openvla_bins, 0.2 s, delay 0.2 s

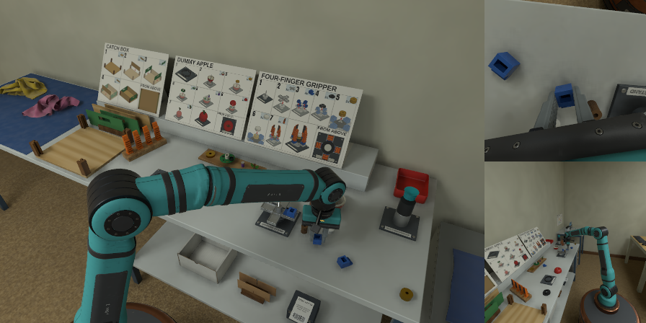R 242 245 1073, 3 79 61, -98 -9 16, 26. Base. Camera 891, -3 -79 -61

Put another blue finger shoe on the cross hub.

128 127 128 128 128 128 1 128 128 128
